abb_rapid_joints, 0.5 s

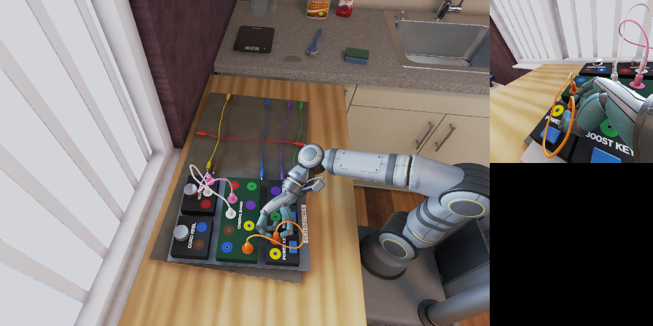R joints 36 -11 17 121 70 71 -34, 408 94 962, -16 81 -56, 98 17 -4, 10, tips 14 23 91, 14 56 92, 5 36 62. Torso joints 356. Base. Camera 440 381 1623, 9 -61 -79, -99 -14 -1
MoveAbsJ [36.0,-11.2,17.3,121.5,69.7,70.7,-34.1], vmax, fine, tool0;
g_MoveTo 10.3;
Set_thumb [14.5,23.3,90.6];
Set_index [14.4,55.9,91.5];
Set_middle [5.4,36.5,62.2];
Set_torso [356.1];
Set_base [0.0,0.0,0.0];

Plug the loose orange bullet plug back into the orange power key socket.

MoveAbsJ [37.3,-9.6,15.4,116.9,67.3,74.3,-32.2], vmax, fine, tool0;
g_MoveTo 11.0;
Set_thumb [14.3,22.8,90.7];
Set_index [14.4,56.7,91.5];
Set_middle [5.4,36.5,62.7];
Set_base [-0.1,0.0,0.0];
